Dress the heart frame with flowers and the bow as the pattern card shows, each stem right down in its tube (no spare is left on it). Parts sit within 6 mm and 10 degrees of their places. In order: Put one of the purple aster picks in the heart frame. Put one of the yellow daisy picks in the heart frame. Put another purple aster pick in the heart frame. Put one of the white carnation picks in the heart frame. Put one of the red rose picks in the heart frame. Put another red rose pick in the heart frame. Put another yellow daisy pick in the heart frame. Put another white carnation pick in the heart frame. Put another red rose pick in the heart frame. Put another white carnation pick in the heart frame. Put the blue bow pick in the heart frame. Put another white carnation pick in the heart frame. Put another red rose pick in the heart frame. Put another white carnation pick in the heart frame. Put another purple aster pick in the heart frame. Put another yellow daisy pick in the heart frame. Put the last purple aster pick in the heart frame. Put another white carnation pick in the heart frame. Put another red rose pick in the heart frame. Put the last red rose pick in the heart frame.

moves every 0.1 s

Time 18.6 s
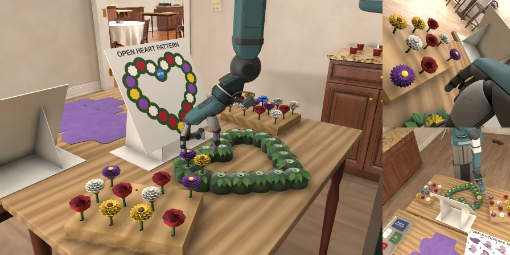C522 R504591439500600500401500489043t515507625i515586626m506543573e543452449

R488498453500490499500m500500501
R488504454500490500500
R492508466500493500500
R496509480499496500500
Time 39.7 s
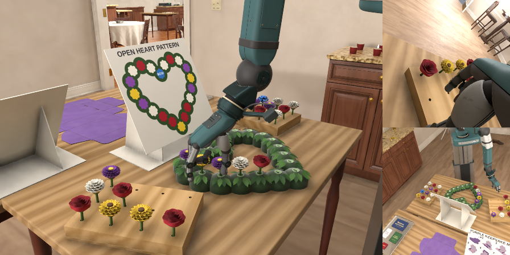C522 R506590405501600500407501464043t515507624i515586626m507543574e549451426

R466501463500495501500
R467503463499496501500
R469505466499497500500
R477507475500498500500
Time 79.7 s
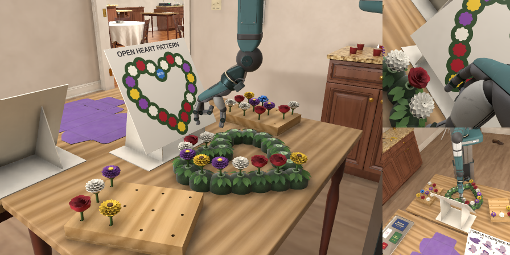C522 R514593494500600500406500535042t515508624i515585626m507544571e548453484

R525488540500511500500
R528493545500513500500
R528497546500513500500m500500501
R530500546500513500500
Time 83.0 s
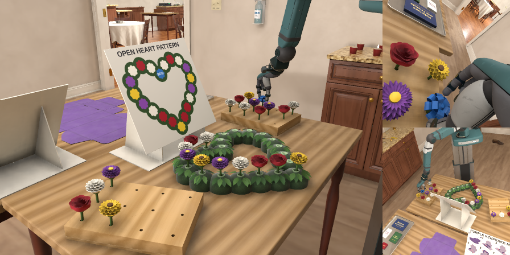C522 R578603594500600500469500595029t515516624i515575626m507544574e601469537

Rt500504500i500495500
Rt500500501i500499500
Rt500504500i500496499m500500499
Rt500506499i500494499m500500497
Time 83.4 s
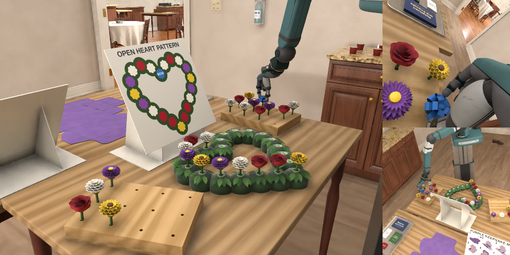C522 R578603594500600500469500595027t515516625i515573625m507544573e601469537

R500498500t500508499i500493499
R500493500m500500497
R500479500m500500497
R500464499i501494499m500500497
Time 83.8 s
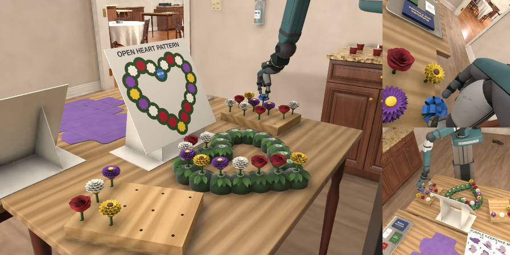C522 R578597594500600500469500595020t515521624i515569625m507544569e601465537

R497455494500499500500t501506499i501494499m500500497
R493454486499497500500t500504500i500496500m500500497
R488460478499496499500t500502501i500499501m499500507
R490478483t500502501i500499501
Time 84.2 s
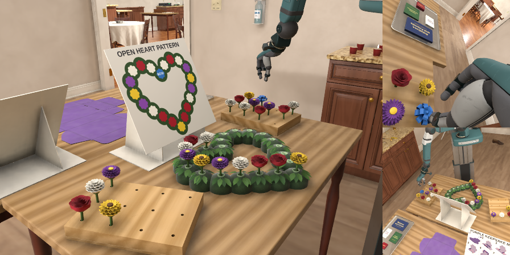C522 R574579588500600500465500594014t515526624i516565625m506543571e599445534

R495494493500499500500t500504500i500497500
Rt500505500i500496500
Rt500505500i500496500
R500500500t500504500i500496500
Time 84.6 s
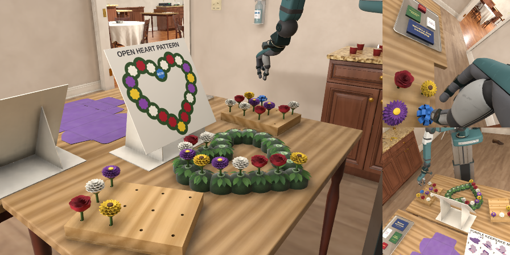C522 R574579587500600500465500594007t516531625i516561625m506544575e598443534

Rt500505500i500495500
Rt499505500i500495500
Rt499505500i500495500
Rt500505500i501495500
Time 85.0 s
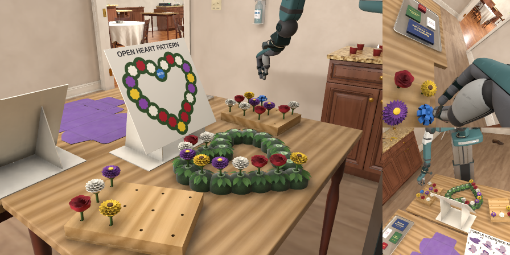C522 R574579587500600500465500594000t515537625i516555626m506544575e598443534

Rt500505500i501495500
R500500500t500493500i499504500
R501504502t500480500i498523500
R501509505t500470500i499531500
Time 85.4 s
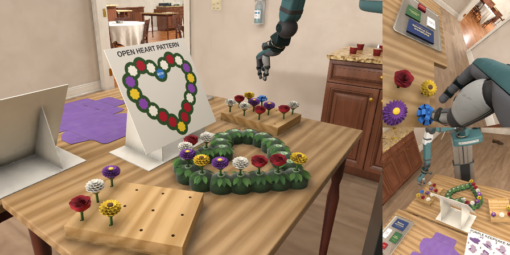C522 R574580588500600500465500594014t515526625i515567626m506544575e598444534

R502512506500501500500i499526499
R502513506i500513499
R502512506500501500500
R502512507
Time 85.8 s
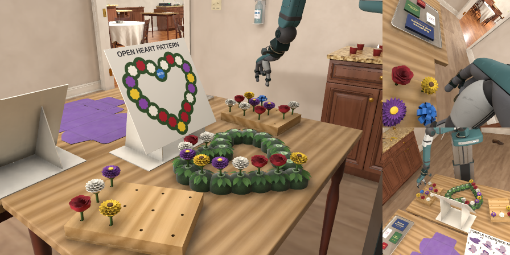C522 R575585590500600500466500594042t515508625i515586625m506544575e599450535

R502513507
R502513506500501500500
R502513506
R502512507
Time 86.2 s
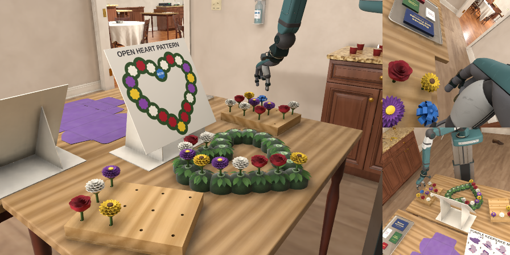C522 R576591593500600500467501594042t515508625i515586625m506544575e599456536

R502511506501501500500
R501509505
R501505503
R500501501500500500500
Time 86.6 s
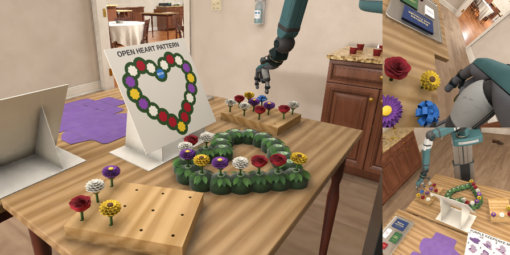C522 R576594595500600500468500595042t515508625i515586625m506544575e600461537

hold
hold
R501510499t500504500i500495500
R502520499
R502521500t500504500i500495500
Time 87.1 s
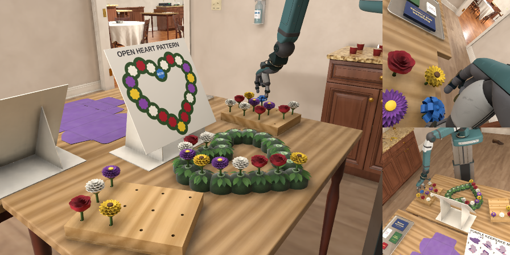C522 R576600595500600500468500595037t515511625i515581625m506544575e600465537

R501516500t500503500i500495500
R500510500t500503500i500495500
R500506500t500503500i500495500
Rt500504500i500495500
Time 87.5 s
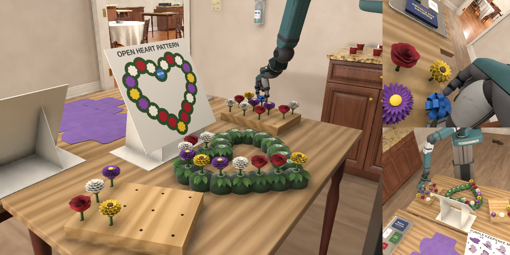C522 R576604595500600500468500595030t515514625i515576625m506544575e600470537

Rt500504500i500495500
Rt500504500i500495500
Rt500502499i500497499m500500499
Rt501506499i501494499m501500497
hold
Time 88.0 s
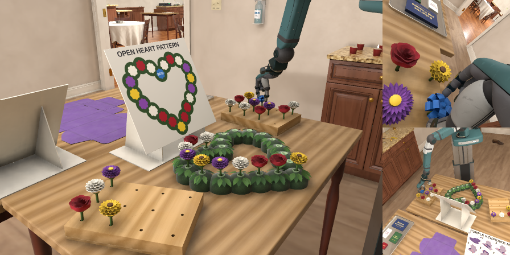C522 R576604595500600500468500595028t515516624i516573625m506544573e600470537

Rt500507499i500494499m500500497
Rm500500497
R500499500m500500497
R500496500m500500497
R500493500
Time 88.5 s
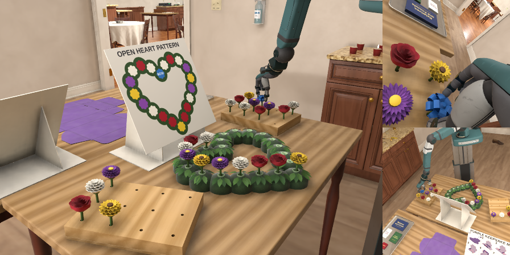C522 R576603595500600500468500595027t515517624i515573625m506544568e600470537

R500490500m500500497
R500489499
R500492500
hold
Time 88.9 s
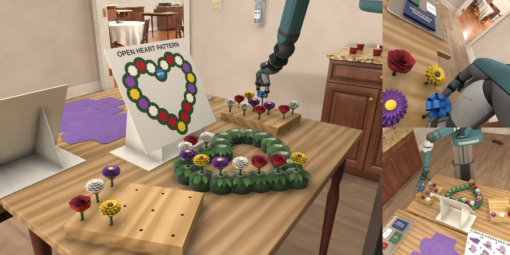C522 R576599595500600500468500595027t515517624i515573625m506544566e600465537

hold
R500492500
R500481499
R498467496
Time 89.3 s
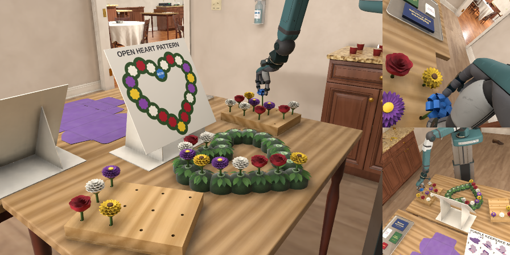C522 R576595595500600500468500595027t515517624i515573625m506544565e600461537

R495458490499499500500
R489457480499497500500
R484462471500495500500
R480476462500493500500
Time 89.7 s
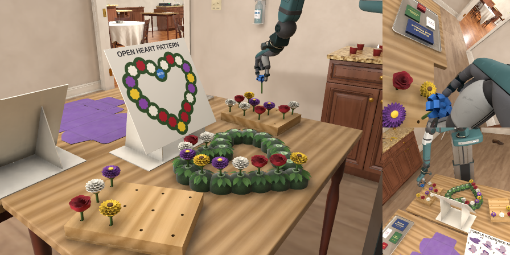C522 R573580589500600500465500594027t515517624i515573625m506544565e597443533

R477488456499492500500
R475499454499492500500
R474505453499491500500
R474508453500490500500
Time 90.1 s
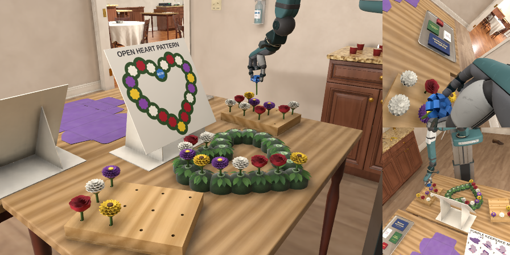C522 R563576568500600500452500588027t515517624i515573625m506544565e589437528

R475509454500490500500
R475509453499490500500
R474509453499489500500
R474510452500488500500
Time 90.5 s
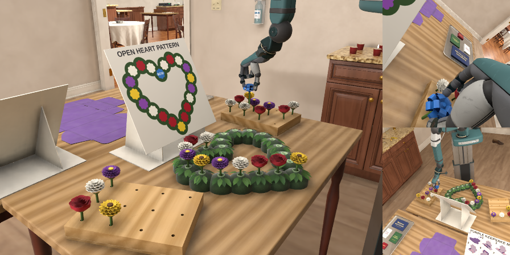C522 R552580548500600500439500579027t515517624i515573625m506544565e578439521

R475510453500488500500
R475510453499488500500
R474509453499488501500
R474509452500487501500
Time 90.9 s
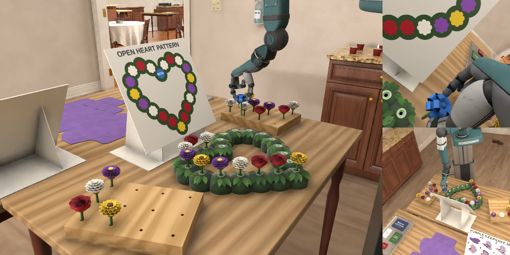C522 R542584528500600500426500567027t515517624i515573625m506544565e566443511

R475508452500487500500
R475508452499487500500
R475509452499487500500
R475510453500487501500
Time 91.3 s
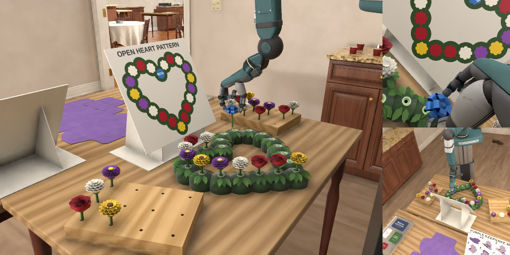C522 R532588508501600500414501550027t515517624i515573625m506544565e555447498

R477510455500487501500
R483510466500490500500
R489509478499494500500
R494505489
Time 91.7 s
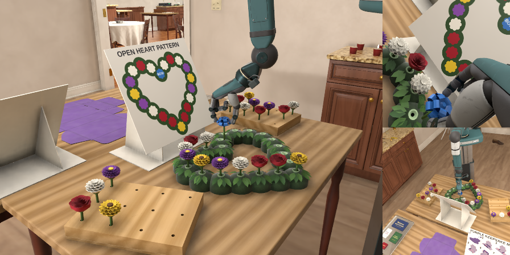C522 R524592493500600500407500537027t515517624i515573625m506544565e549451488

R498501496
hold
hold
R498505496500498500500
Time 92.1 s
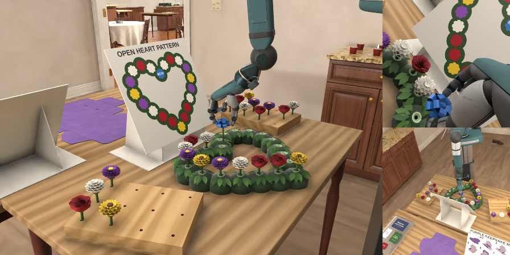C522 R524593492500600499407500537027t515517624i515573625m506544565e549452487

R497510494501497500500
R498517496
R500521499
R501520501
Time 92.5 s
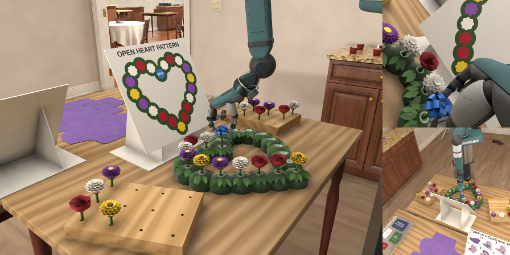C522 R523599491500600500406500534027t515517624i515573625m506544565e548459486

R501516501t499506499m500501500
R501509500
R500503500
hold
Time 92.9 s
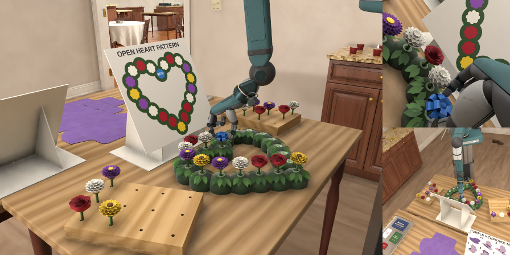C522 R523604491500600500406500535027t514517624i515573625m506545565e548463486

hold
R500500500
Rt500505500i501495499
Rt500502500i500498500
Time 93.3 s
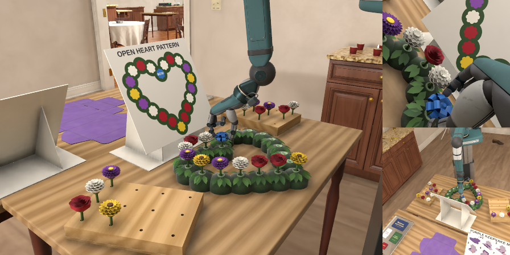C522 R523604491500600500406500535028t514516624i515573625m506545565e548463486

R500501500499501500500t500499500i500501500
R500500500t500497500i500503500
R500498500t500495500i500505500
R501490500t501491500i501513500m500499504
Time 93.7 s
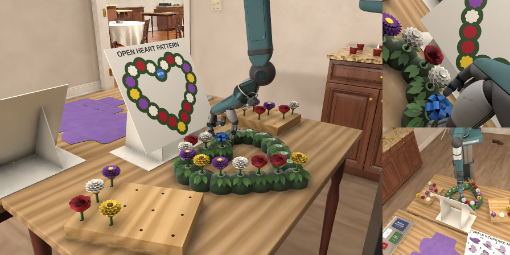C522 R523604491500600500407500536032t513513624i515576625m506545565e548463486

R503482500t501494500i500513500m500499505
R504477505500501500500t501497500i500508500m500500506
R505477513500504500500i500501500m500500505
R509481526500507500500i501498500
